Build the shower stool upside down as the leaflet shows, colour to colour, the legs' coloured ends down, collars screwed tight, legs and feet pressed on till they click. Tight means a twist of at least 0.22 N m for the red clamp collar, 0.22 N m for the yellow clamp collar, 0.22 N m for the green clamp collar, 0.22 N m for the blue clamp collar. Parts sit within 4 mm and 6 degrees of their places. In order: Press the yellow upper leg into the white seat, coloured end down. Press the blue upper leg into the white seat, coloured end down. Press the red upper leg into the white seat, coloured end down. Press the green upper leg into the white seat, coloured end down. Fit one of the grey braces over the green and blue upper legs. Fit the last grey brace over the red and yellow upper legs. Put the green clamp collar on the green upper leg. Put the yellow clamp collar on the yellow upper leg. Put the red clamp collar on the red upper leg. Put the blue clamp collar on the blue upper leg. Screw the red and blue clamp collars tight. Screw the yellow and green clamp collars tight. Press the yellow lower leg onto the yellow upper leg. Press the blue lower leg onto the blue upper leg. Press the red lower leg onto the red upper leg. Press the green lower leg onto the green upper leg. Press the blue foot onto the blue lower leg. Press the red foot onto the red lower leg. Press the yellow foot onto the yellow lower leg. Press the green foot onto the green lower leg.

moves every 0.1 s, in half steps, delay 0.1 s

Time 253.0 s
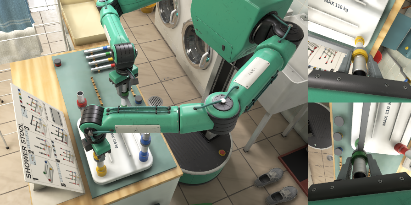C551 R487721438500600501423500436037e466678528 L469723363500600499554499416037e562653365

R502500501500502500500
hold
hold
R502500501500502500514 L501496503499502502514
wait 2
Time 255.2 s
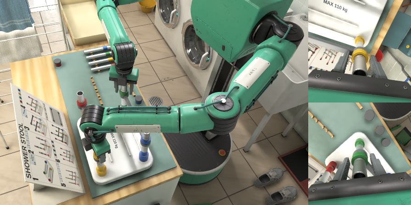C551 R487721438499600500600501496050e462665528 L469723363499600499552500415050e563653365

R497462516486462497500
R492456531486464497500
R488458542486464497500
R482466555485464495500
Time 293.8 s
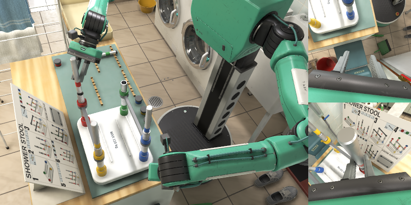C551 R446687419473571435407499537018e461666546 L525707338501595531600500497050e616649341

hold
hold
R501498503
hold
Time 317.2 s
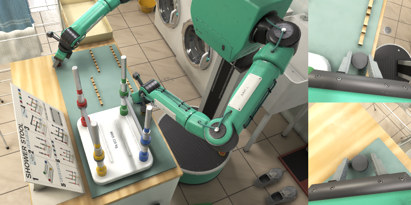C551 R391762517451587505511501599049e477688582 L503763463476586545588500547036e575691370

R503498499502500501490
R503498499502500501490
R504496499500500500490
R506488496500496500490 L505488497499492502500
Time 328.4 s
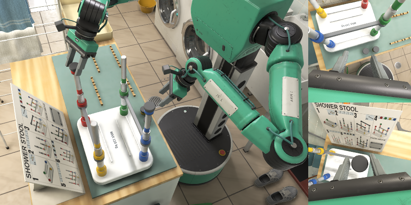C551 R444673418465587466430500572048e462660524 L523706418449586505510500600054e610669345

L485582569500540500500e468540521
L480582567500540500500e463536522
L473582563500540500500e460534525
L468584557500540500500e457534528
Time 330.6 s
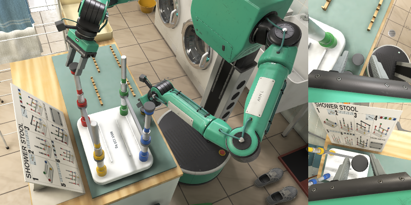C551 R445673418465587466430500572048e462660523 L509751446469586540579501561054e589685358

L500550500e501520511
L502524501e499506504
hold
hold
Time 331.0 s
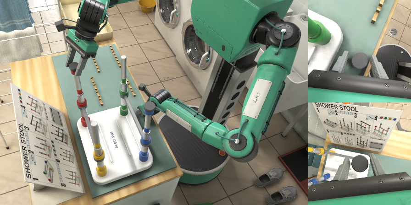C551 R444673418465587466430500572048e462660523 L509763446469586540579500561054e590690360

hold
hold
R502498501500500500506 L499500502502500501460
L501500503502500501460
L502498501500500500460
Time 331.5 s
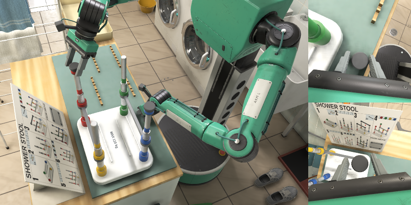C551 R444673418465587466430500572054e462660523 L509763446469586540579500561037e590690360

L502498501500500500490
R503498505 L502496501499498502490
R506494515500494500500 L502484501500486500490
R509490524500488500500 L503466499500476500500
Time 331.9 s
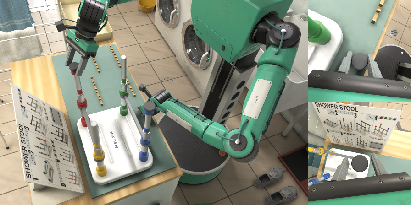C551 R444673419465587466430500572054e462660523 L509763446468586540578501562036e590691360

R513490538499486502500 L503446497500470500500
R520498549500486500500 L503430492500468500500
R527506559500486500500 L501412485500468500500
R530514569500486500500 L499398478500468500500
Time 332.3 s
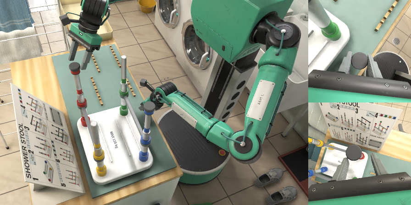C551 R447672427469587463423500564054e461661531 L509751445460586532563500578036e593691359

R538526570500486500500 L494392468500468500500
R547536566500484500500 L490394461500468500500e494452479
R554546558500484500500 L486398453500468500500
R559554551500486500500 L482400446498468499500
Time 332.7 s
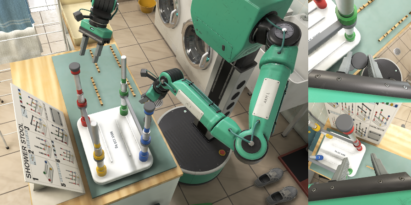C551 R456678441472587459417500555054e461665547 L507729437454586522543500590036e594684355

R561560544503486499500e515540549 L477404442500468500500
R564564536503486499500 L474406439500468500500
R567568527500486500500 L473408436500468500500
R569570521500486500500 L472410434500468500500
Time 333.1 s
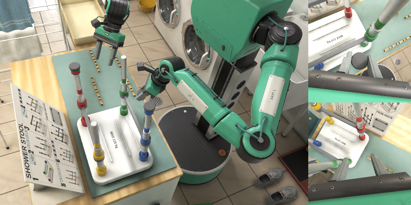C551 R468691449477587457412500547054e464672558 L502709425450586511521500598036e593674351

R569570515500484500500 L470412431500468500500
R569570508500484500500 L469414429500468500500
R570572500500486500500 L467416428498468499500e485450495
R570572492500486500500 L465418427498468499500e482448498
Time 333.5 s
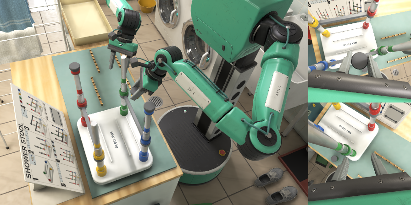C551 R482706452481587455407499537054e467680564 L496691410450586500498499600036e591664349

R568572485500486500500 L462420424500468500500e484450499
R566570480500486500500 L461424422499468502500e480458504
R566570472500484500500 L460428419499468502500e477462507
R564568466500484500500 L459430421500468500500e477462507
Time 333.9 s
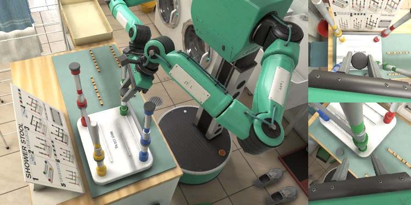C551 R495721448486587453404499528054e471689561 L487676394451586488475499597036e588654349

R560566459500486500500 L456436418500468500500
R555564455500486500500 L454444415497468501500
R550558451500486500500 L452464417497468501500
R546554450498486499500 L454484423499468502500
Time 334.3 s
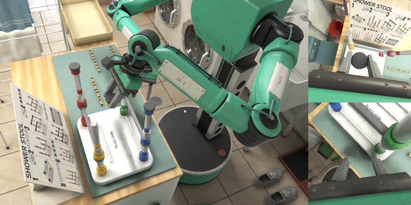C551 R507735439491587452401499517054e475698552 L477664376455587477454500589036e583647351

R539548454498486499500 L458500435499468502500
R530540460500484500500 L467510447497468501500
R522528467500484500500 L478518463498466499500
R515518475500486500500 L489520477500468500500e476496515
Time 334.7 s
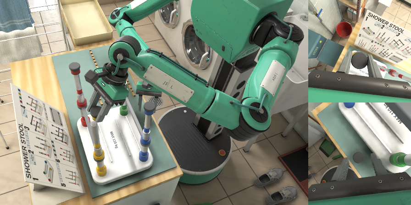C551 R514745430497587451400500506054e478704542 L469664363462586467434500575036e576645354

R508508488 L494512492e484496509
L501502498499494502500
hold
hold
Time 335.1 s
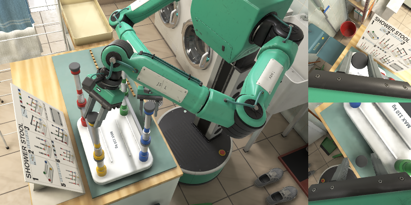C551 R516747427499587451400500502054e478704539 L468667360466586463426499567036e573644356

L501498503
R500500500
L499498504
hold
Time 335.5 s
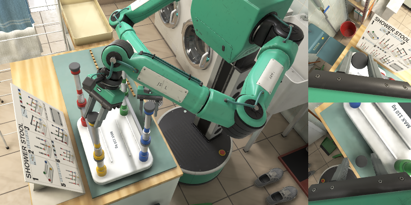C551 R515747427499587451400500502054e478704539 L468667361466586463426499567036e573644356

hold
hold
R502538501497498501500e516518509 L501504504498500499500
R501574498 L501510504
R502578501 L501514504
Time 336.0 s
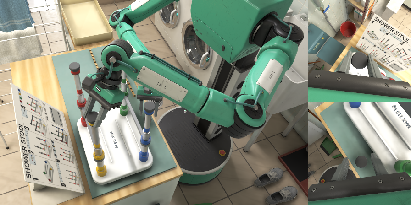C551 R515749427499587450400500501054e479705540 L468667361466586463426500567036e573644356

R501552503 L501512503
R501526503
hold
hold
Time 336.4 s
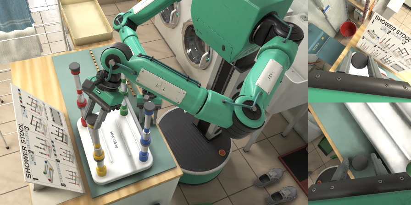C551 R515762427499587450400499501054e483709541 L467670361466586463426500567036e573645356

hold
hold
hold
L504498501
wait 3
L502512501
L502526501
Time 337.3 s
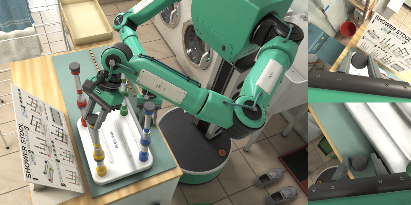C551 R515762427499587450400499501054e483709541 L467670361466586463426500567036e573645356

R502500501 L504532501
L504528501
L503526503
L502532501
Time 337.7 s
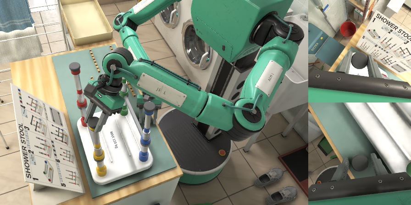C551 R515762427499587450400499501054e483709541 L468674361465586462426499567036e574648356

R500500500
L502528501
L502512501
L502498501
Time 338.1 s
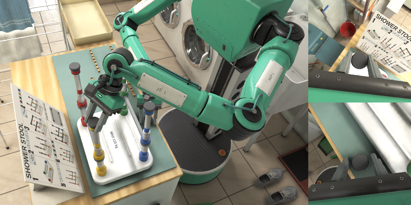C551 R516762427499587450400499501054e483709541 L468674361465585462426500567036e574648356

L502494501
hold
hold
hold
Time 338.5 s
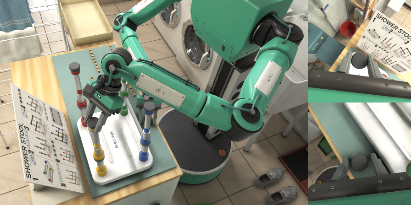C551 R515762426499587450400499501054e483710541 L467674361466586463426500567036e574648356

L503496503
hold
hold
hold
L503498503500500500500
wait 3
R502498501500500500460 L502498501500500500512
R502498501500500500460
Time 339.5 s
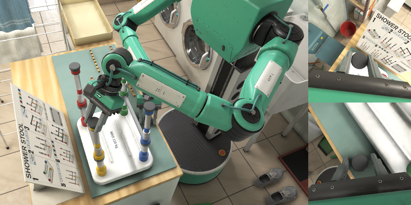C551 R515762427499587450400499501054e483709541 L467674361465586462426500567036e574648356

R501498503500500500460
R501498503500500500490
R502498501500500500490
R502498501499500502490
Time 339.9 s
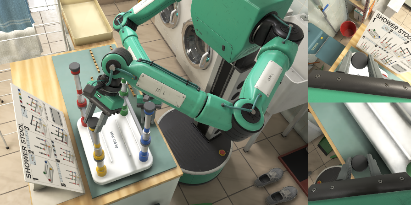C551 R515762427499587450400500501036e483709541 L467674361465586462426500567048e574648356

hold
R499490502500508500500
R497474501500520500500
R497454501500528500500
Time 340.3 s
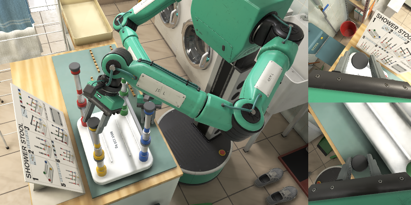C551 R515761427498587450400499503036e483710541 L467674361466586462426500567048e574648356

R497436503500530500500
R497414503500530500500
R497396503500530500500e494490468
R497386503500530500500e492488460
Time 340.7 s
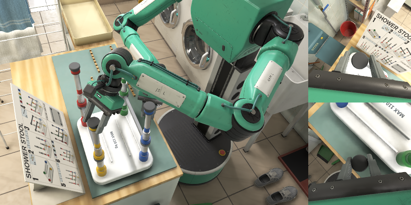C551 R514749427488587452403499523036e483710538 L467674361465586462426500567048e574648356

R494384504500532500500e491482453
R492384504500532500500e484468446
R492384506500530500500e465436440
R490384505499530502500e445400437
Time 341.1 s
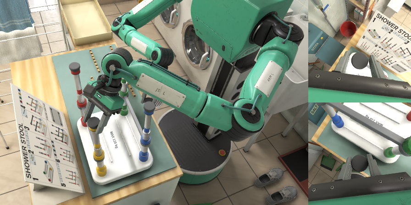C551 R513725428477587455410500544036e481706529 L467674361465586462426500567048e574648356

R489384507500530500500e440376440
R487384508502530501500e444364448
R484384509502530501500e454358455
R480384510500530500500e458350473
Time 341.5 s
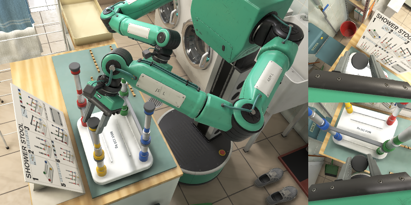C551 R510702429467586461422499563036e470682517 L467674361466586462426500567048e574648356

R475386513501530498500e469344485
R465390516501530498500e478342503
R458396518500530500500e485348520 Le495498503
R449412521500530500500e493366534
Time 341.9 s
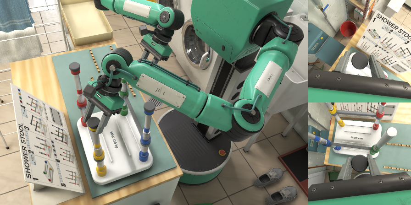C551 R505679431460586470438498578036e463650513 L467674361465586462426500567048e574648356

R442434523500530500500e495390547
R440458522500530500500e501416542
R444478522498530499500e503440535
R456496517500530500500e503458522 L501498503
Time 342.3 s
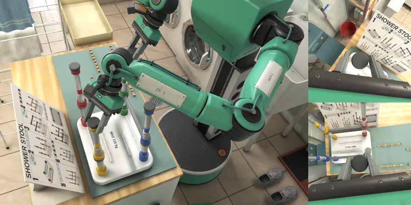C551 R493664435454586479456498590036e463626521 L468674361465586462426500567048e574648356

R470508513500528500500e508462509
R484512509499522502500e506474502
R494504506e502492501
R501500503500502500500e501500498
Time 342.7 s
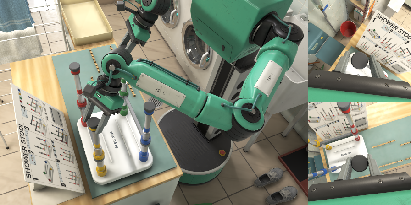C551 R485665438451586488475499597036e464617524 L467674361466586462426500567048e574648356

hold
hold
R502502501
R501510498501500498500
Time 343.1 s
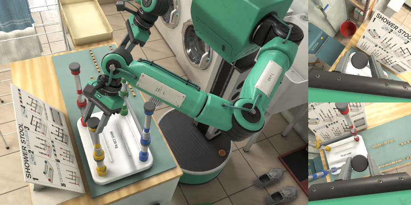C551 R485666438450586489476499597036e464617524 L467674361466586462426500567048e574648356

R501516498
R502516501
R501510503
hold
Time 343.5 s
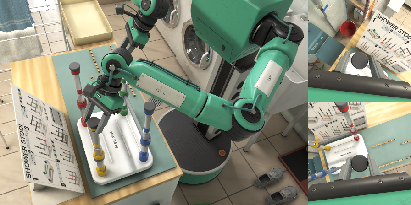C551 R485668438451587489476499597036e464619523 L467674361465586462426500567048e574648356

hold
R504500501
R504512501
R501526503
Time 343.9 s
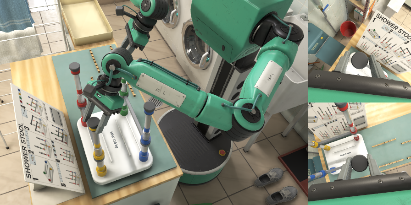C551 R485669438451587489476499597036e464619523 L467674361465586462426500567048e574648356

R501532503
R501530503
R504526501
R501532503
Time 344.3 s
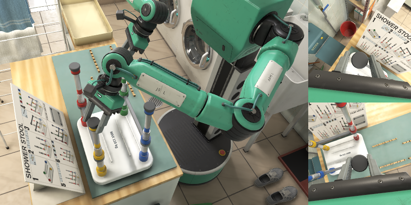C551 R485673438451586489476499597036e463621523 L468674361465586462426500567048e574648356

hold
R502530501
R502514501
R502500501
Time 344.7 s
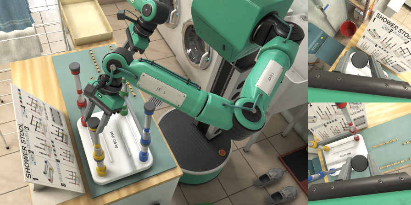C551 R485673438450586488476499597036e463622522 L468674361465586462426500567048e574648356

R502496501
hold
hold
hold
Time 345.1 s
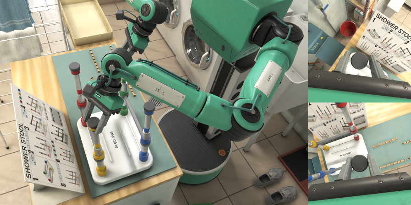C551 R485673438451586489476499597036e463621523 L467674361466586462426500567048e574648356

R503496503501500498534 L504498501500500500522
hold
hold
hold
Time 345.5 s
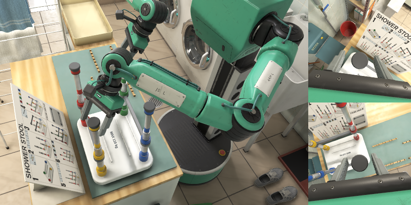C551 R485673438451587489476499597068e463621523 L468674361466586462426500567070e574648356

R502496501 L503496503
R502484501 L509486509
R501470503 L517472518
R500450506 L531460527
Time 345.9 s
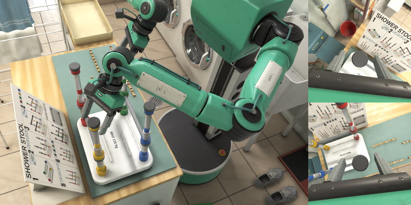C551 R485671437452587489476499597070e463621523 L468672362466586463426500567070e574648356

R499434510 L544454534
R494418517e509454522 L559454530
R489414526e515434539 L571460522
R480424540e511444554 L578476499
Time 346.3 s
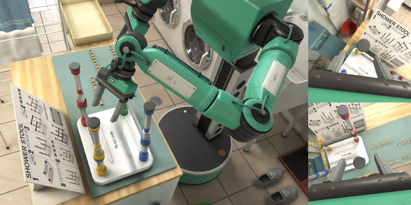C551 R484657440452587489476499597070e465614526 L478664368465586462426500567070e578645354

R474444552e504472565 L581494478501500498500
R463474566 L579510453
R456496574 L573518432
R454522580 L571516418
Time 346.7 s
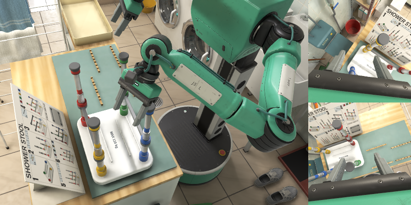C551 R477648451452587489476499597070e466606539 L494663361465586463426500568070e591646347

R456538582 L575512415e593508474
R458548583 L578502418e591502480
R458548581499500502500 L578496423e592502484
R463544572 L572492435e582500489
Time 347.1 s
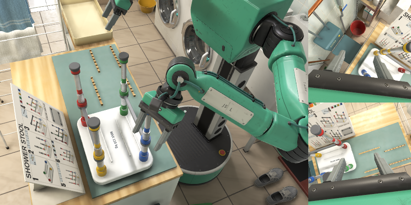C551 R468656467452587489476499597070e464614559 L509665344466586463426500568070e611648341

R469536561 L562494447
R475526544 L548492463
R481514532 L535494476
R492506518 L521496488
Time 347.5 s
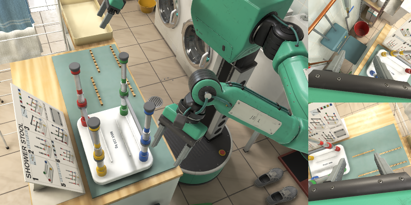C551 R461663478452587488475500597070e466622574 L521664333466586463426500567070e626648340

hold
hold
hold
hold
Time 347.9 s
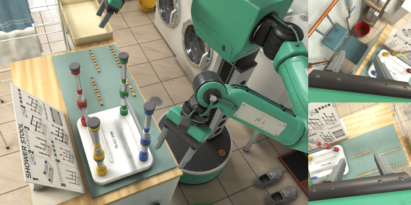C551 R461663480452587488476499597070e466623577 L523664332466586462426500567070e628647340

hold
hold
hold
hold
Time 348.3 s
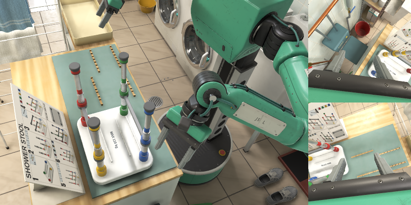C551 R461663480452587488476499597070e466623577 L523664332466586462426500567070e628647340

hold
hold
hold
hold
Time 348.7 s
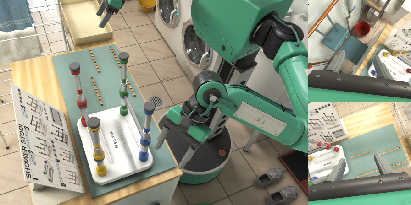C551 R461663480452587488476499597070e466623577 L523664332466586462426500567070e628647340

done
